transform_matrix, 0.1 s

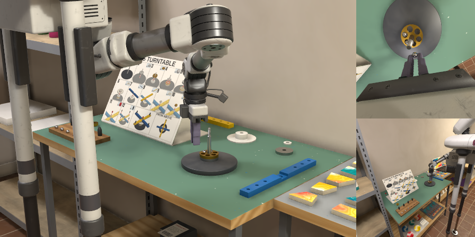R 557 -72 88, 0 0 -100, -49 -87 0, 12. Base. Camera -483 -1117 603, 65 70 -29, 73 -68 -2
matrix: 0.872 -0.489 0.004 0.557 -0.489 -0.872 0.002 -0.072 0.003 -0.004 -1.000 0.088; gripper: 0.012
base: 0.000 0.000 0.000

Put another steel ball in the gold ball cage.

matrix: 0.872 -0.490 0.004 0.560 -0.490 -0.872 0.002 -0.074 0.003 -0.004 -1.000 0.082; gripper: 0.000
